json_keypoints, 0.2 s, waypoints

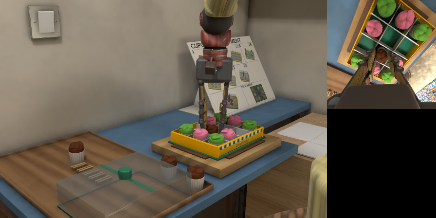R 338 -669 84, 0 0 -100, -99 -16 0, 32. Camera 125 243 393, 35 -89 -28, -93 -36 0
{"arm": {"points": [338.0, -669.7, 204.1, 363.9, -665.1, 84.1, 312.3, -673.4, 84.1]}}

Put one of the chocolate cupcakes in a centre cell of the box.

{"arm": {"points": [337.6, -669.9, 201.9, 369.1, -664.7, 81.9, 306.5, -674.7, 81.8]}}
